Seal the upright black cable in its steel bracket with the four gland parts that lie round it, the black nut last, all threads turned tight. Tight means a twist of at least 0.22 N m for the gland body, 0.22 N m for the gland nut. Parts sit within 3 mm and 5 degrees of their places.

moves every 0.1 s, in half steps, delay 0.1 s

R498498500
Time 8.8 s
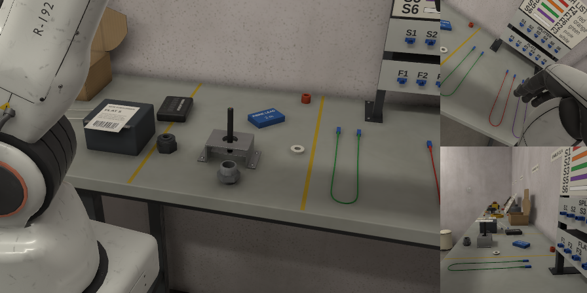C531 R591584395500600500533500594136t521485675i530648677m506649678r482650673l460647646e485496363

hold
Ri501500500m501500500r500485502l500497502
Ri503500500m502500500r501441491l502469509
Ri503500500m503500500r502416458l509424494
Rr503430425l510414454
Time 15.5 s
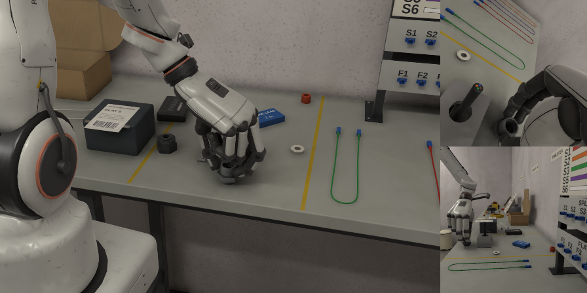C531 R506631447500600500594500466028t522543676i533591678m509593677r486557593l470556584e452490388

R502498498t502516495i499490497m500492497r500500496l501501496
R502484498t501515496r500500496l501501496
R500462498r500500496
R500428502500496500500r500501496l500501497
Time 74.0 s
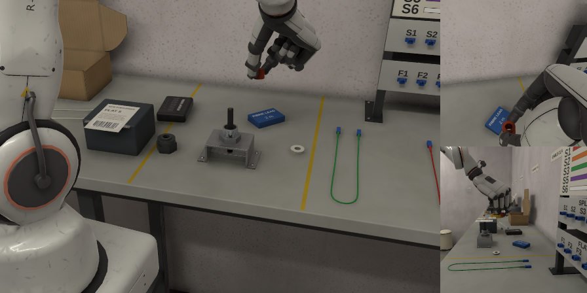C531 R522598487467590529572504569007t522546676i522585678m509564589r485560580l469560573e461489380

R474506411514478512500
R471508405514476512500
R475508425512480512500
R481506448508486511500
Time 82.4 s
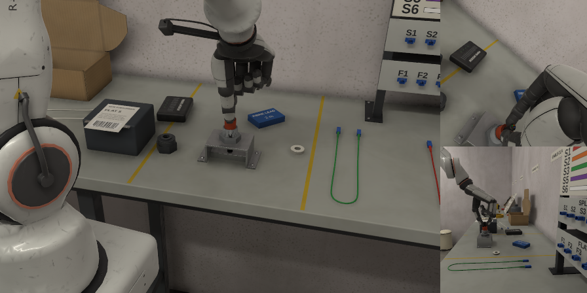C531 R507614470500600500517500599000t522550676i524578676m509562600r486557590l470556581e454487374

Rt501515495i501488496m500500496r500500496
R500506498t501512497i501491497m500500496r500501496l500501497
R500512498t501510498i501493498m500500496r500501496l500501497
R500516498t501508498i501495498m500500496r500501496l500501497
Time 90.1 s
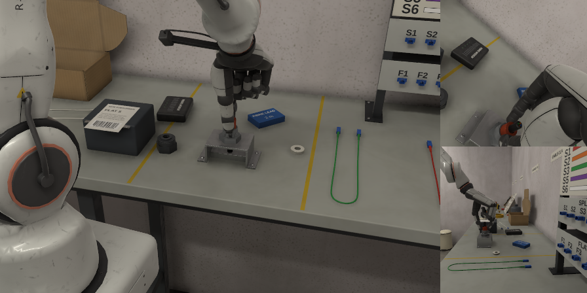C531 R507618471500600500517500599009t520543676i523582677m509564589r486561580l469559573e456488377

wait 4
R496502501
hold
hold
R498504500
R500506500
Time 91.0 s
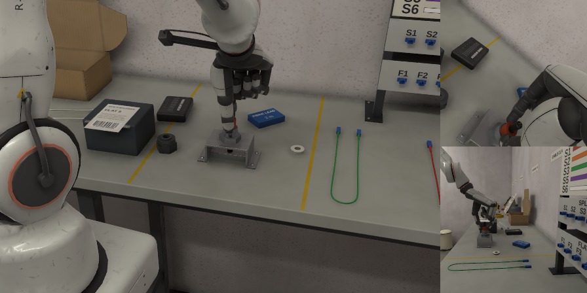C531 R507618471500600500517500599009t520543676i523583677m509564589r485561580l469559572e456488377

R500506500
R500508500
hold
hold
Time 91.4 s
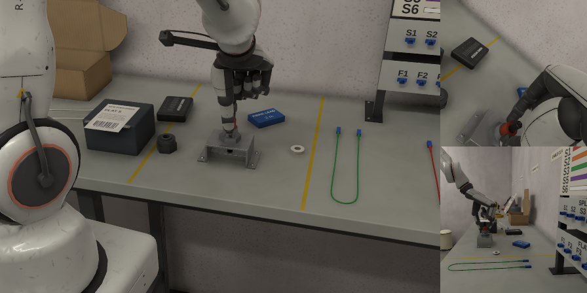C531 R507618471500600500517500599009t520543676i523583677m509564589r485561580l469559572e456488377

R502504498
R504500497
R504500497
R506500497
R506502497
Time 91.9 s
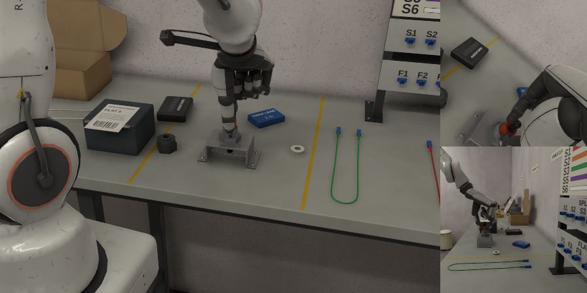C531 R507618470500600500517500599008t521544676i523583677m509564589r485561580l469559572e456488377

R506502497
R506502497
R506504497
R504506497
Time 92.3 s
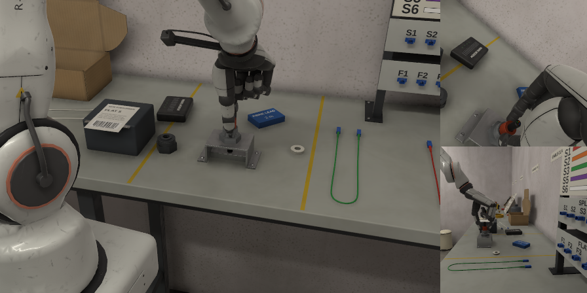C531 R508618470500600500517500599008t522544676i523583677m509564589r485561580l469559572e456488377

R502508498
hold
R500506500
hold
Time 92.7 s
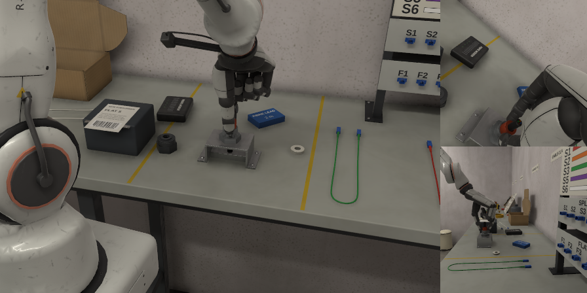C531 R508619470500600500517500599008t522544676i523584678m509564589r485561580l469559572e457488377

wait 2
Rt499505499i500496499
Rt501500500i500499500
Rt500499500i500501500
Rt500499500i500502500
Rt500498500i500503500
Rt500497500i500503500
Rt500495500i499508500m500497504r500500504l500499502
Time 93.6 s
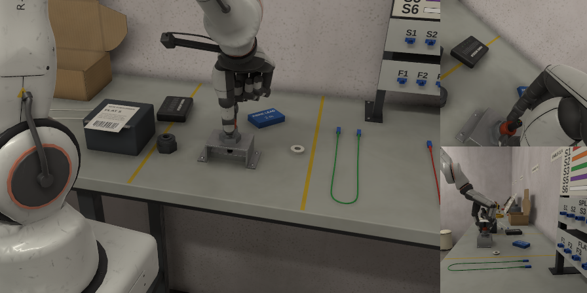C531 R508619470500600500517500599011t522542676i523585677m509564589r485561580l469559572e457488377

Rt499494500i498509500m500499505r500499506l501497508
Rm500499510r501495507l500499506
Rt499500500i499502500m500500506r500497508l500499503
R500492498t500503500m500497507r500501505l500500502
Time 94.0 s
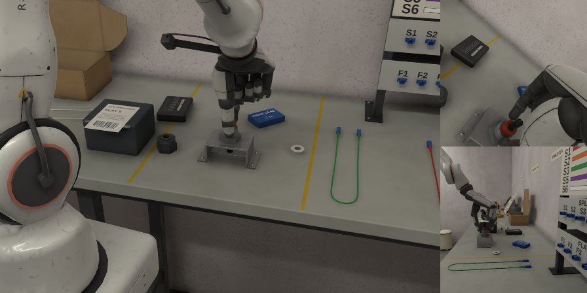C531 R508620470500600500517500599021t522536676i521595678m509562595r486559586l469557579e457488377

R498480498i500498500m499498505r500501505l501500502
R498472498m499499505r500500503l501500502
R497470496l501500502
R497478496m500501502r500499501l500500502
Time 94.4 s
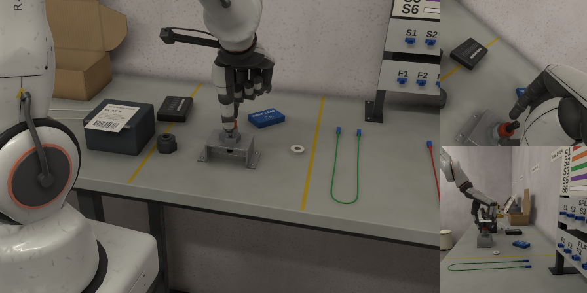C531 R508616470500600500517500599017t522539676i521595678m509560602r486558592l469557581e455487375

Ri500499500m500502502l500500502
Rr500500501
Rm500502502l501499501
Rt500504500i500495500m500501501l501499502
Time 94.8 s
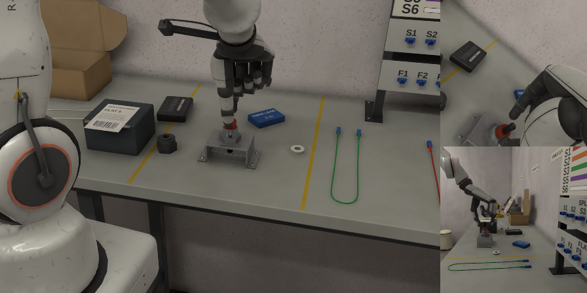C531 R507614470500600500517500599018t522539676i522595678m509561604r486557593l469557583e454487374

R500498498t500510500i501490500
Rt500504500i500495500
Rt500507498i500493498m500500499r500500498l500500499
Rt500499500i500498500m500500501r500500499l500499500
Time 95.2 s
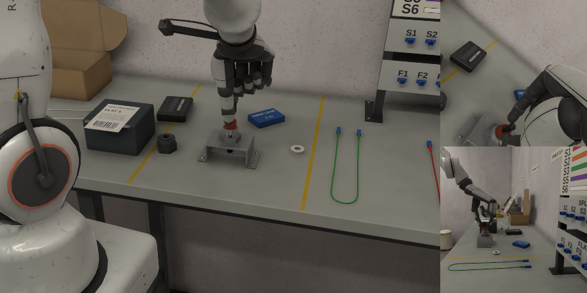C531 R507613470500600500517500599007t522546676i522587678m509562605r486557594l470556585e454487374

Rt500501501i500497501l501500500
Ri500499501m500500501r500500501l500500501
Rt500503500i500498500
Rt500507498i501492498m500500499r500500499l500500499
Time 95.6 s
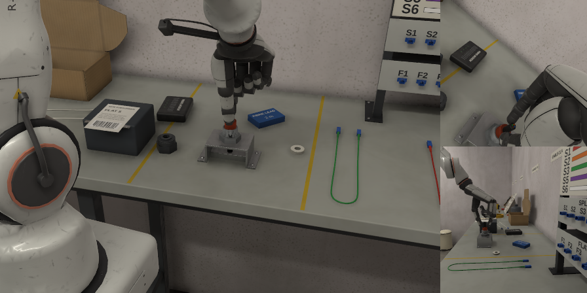C531 R507614470500600500517500599005t522546677i522584678m509562606r486557593l470555585e454487374

Rt501515495i503484495m500499495r500500496l501500496
R500502500t500501500i500499500m500500499r499500500l501500500
R500508500t500503499i500497499m500500498r500500499l500500499
R500514500t501507498i501494498m500500496r500501496l500501497
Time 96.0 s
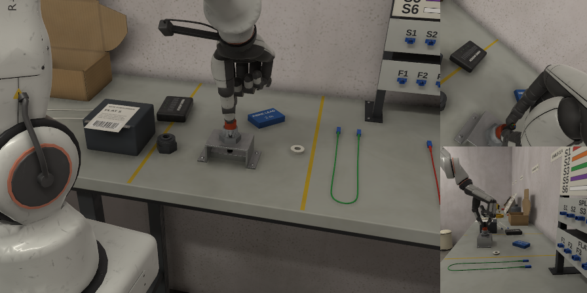C531 R507614470500600500517500599000t522551675i523579677m509561603r486557591l470555583e454487374

R500516498i501494498r500500496l501501496
R500516498t501506499i501496499m500500495r500500496l501501496
R500522498t501507499m500500496r500501496l501501497
R500524498i500495498m500500496r500501496l501501497
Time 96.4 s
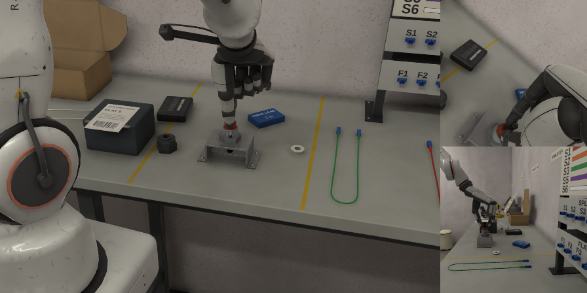C531 R507616470500600501517499599000t522550676i523579677m509562599r486557588l470556579e455487375

R500522498i500496499m500500496r500501496l500501497
R498520498t501505499i500498500m500500496r500501496l500501497
Rt500504499i500499500m500501496l500501497
Rt500503499r499502498
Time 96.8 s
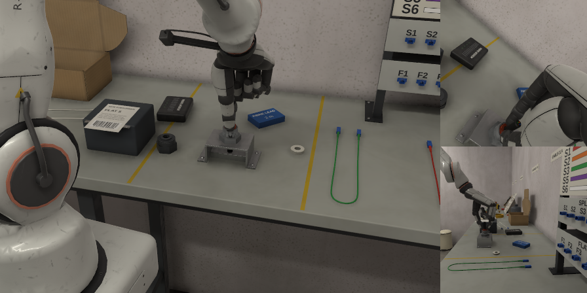C531 R507618470500600501517499599000t521550676i523578677m509562594r486558583l470558575e456488377

Rt501502499i500501500m500501500r499501501l500500501
Rm500500503r500500503l501499503
R499512496t501505499i500499500
R499498496t501508499i501496499m500500501r500501500l501500500
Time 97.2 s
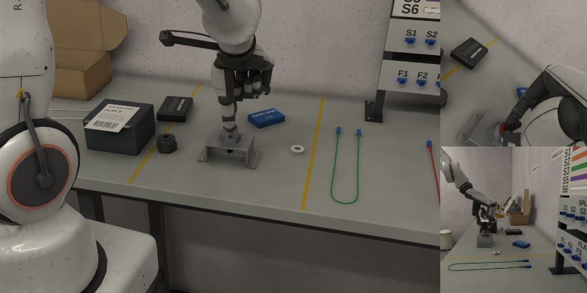C531 R507618470500600501517499599000t521549676i523579677m509563593r486559584l469558576e456488377

R500484498t500504499i500497499m500500499r500500499l500500499
R500468500t500499500i500499500
R500446500t500497500i500500499
R498430498t500497500i500501500
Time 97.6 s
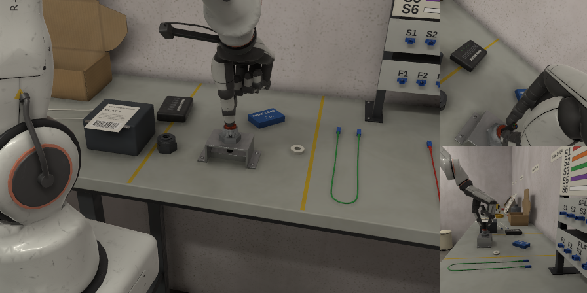C531 R507613470500600500517500599001t521549676i523580677m510563593r486559583l469558575e454487374

R497432496t500497500i500502500
R495448497498500500500t500494500i499508500m500500503r500499502l500500502
R496470499t500491500i498513500m500498505r500499506l500499502
Ri498512501m500498506r500499506l500499502
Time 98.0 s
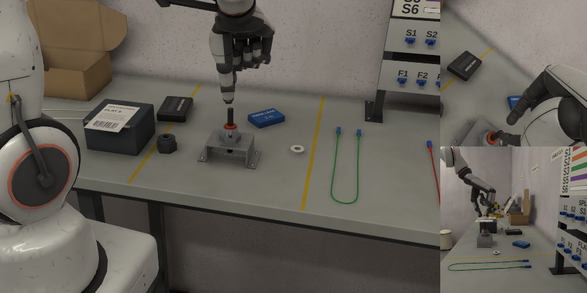C531 R506601470501600500517500599008t521544676i523584677m510563595r486558584l469558576e448486368

Rm499498506r500499506l500500502
Ri500503501m499499505l501500502
Rm499500503r499500503l501500502
Rt501498501i500503501
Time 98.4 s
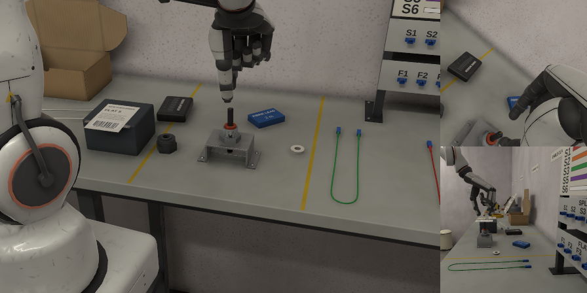C531 R506600470500600500517500599018t521538676i522595678m509560602r486557591l469557579e448486367

Rt500487503i498516503m500501501r500500501
Rt500473503i498534502m500501502r500500501l500500501
Rt500458500i500540499m500501502l500500502
Rt501465498i501535495m500501502r500500501l500500502
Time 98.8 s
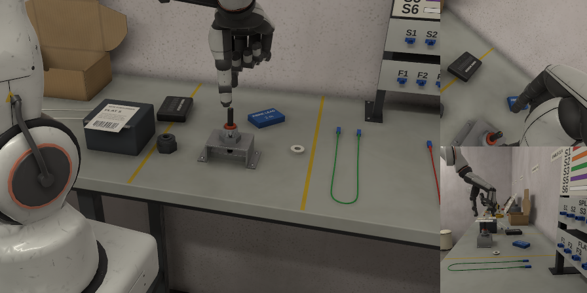C531 R506600470500600500517500599051t521518679i520621681m509561604r486557593l469557580e448486367

Rt501474496l500500502
Rl500500502
Rt500494498
Ri500501500l501499501
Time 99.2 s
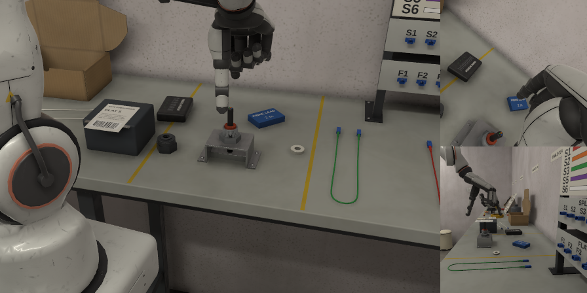C531 R506600470500600500517500599098t522486676i521647676m509562605r486557594l469557583e448486367

Rl501499501
hold
hold
R504498499t499509502i500497501
R508498499t499515502i500492502
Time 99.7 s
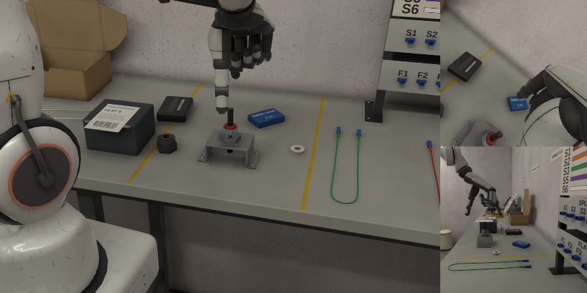C531 R506600470500600500517500599099t522484675i521648676m509562605r486557594l470556584e448486367

R512500500t500516501i500489501
R514500502t500511500i500489501
R520500501t500510500i500489500
R527500501t500512500i500488500
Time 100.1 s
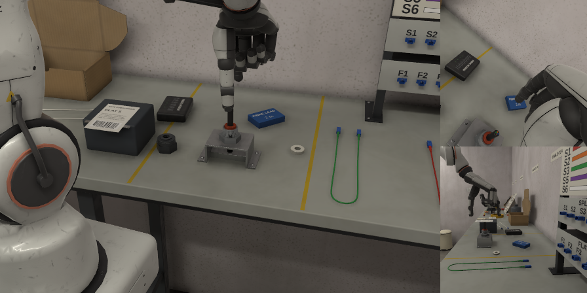C531 R509600470500600500517500599076t521502677i521636678m509562605r486557594l470556584e449486369

R531502503t500513500i500489500
R535504502t500510500i500489500
R539506503t500508498i500488500
R541508505t500508493i500489495
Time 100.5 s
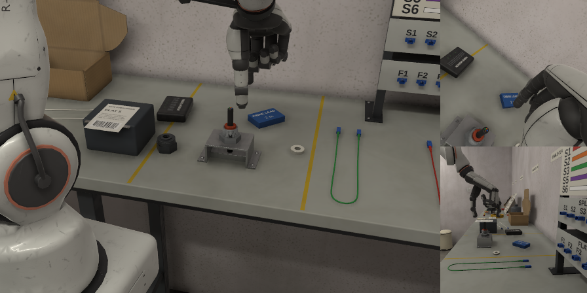C531 R515601471500600500517500599055t521516677i521622678m509562605r486557594l470556584e453487372

R543512505t500510486i500488487
R543514503t500507487i502488480
R541518501i502490484
R539520503t502506491i501497492
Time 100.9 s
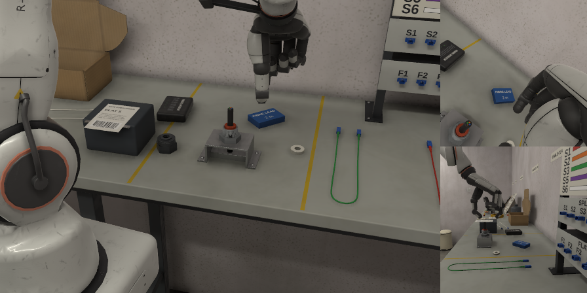C531 R525604472500600500517500599034t522528664i522604665m509562605r486557594l470556584e459488377

R535524504t502507493i500502501
R535526502t501505496i500499500
R531528503t500502498
R531530503
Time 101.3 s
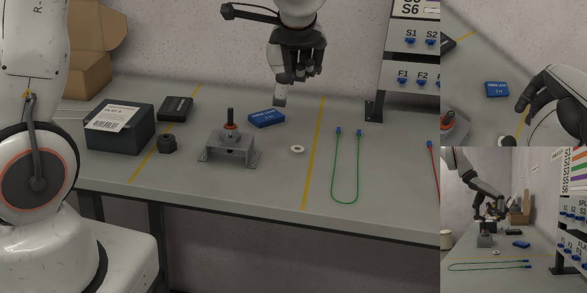C531 R533609473500600500517501599026t523534656i523601658m509562605r486557594l470556584e466491382

R529534501i500499499
R525534502
R522536500
R520536501
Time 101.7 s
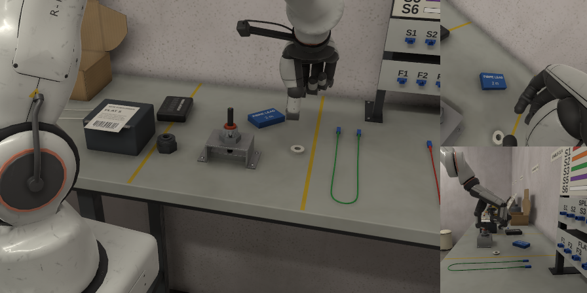C531 R539616474500600500517501599024t523535655i524598656m509562605r486557594l470556584e473494386

R518536501
R514534502
R512528500
R508522499
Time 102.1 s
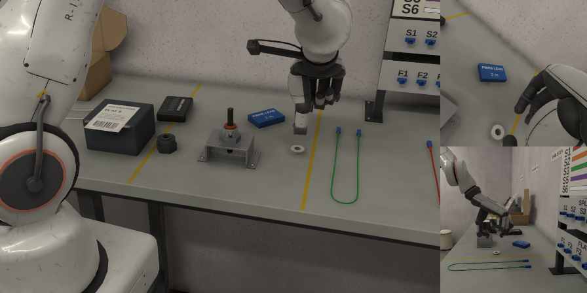C531 R544625474500600499517501599024t523535655i524598656m509562605r486557594l470556584e479498390

R506518499
R504516499
R504510499
R502506500
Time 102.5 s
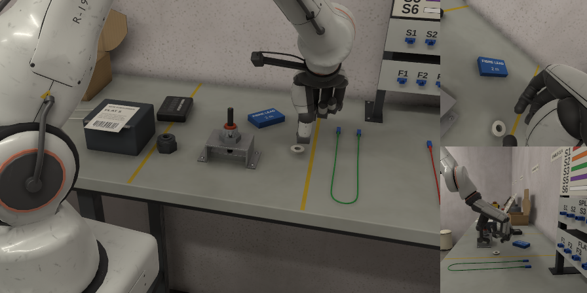C531 R545629474500600500517500599024t523535655i524598656m509562605r486557594l470556584e482500392

hold
hold
hold
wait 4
R496508501502500500500
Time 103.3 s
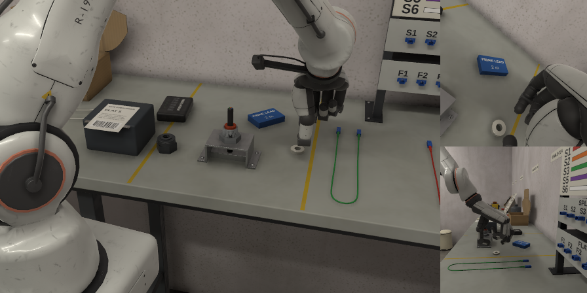C531 R546630474500600500517500599024t523535655i524598656m509562605r486557594l470556584e483500392

R493522505
R493536505502500500500
R495538505
R496532501502500500500
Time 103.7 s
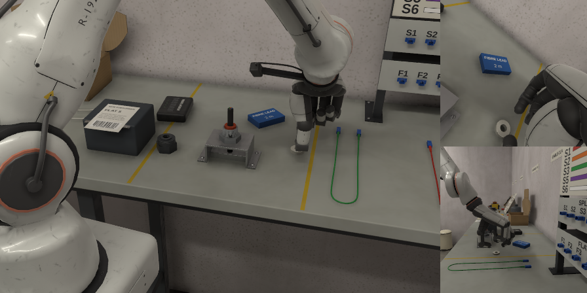C531 R545635476500600501517499599024t523535655i524598656m509562605r486557594l470556584e484502394

R498522500
hold
hold
hold
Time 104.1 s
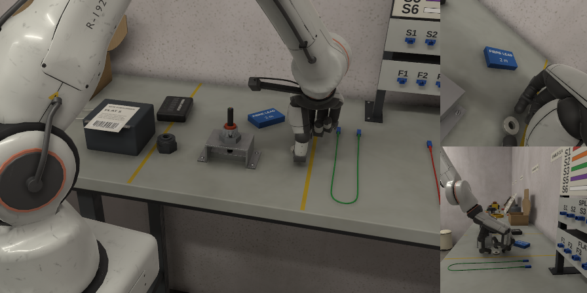C531 R545640476500600501517499599024t523535655i524598656m509562605r486557594l470556584e487504396

R498498498
R498500498
R498508498
R500516498t501503500i501497500
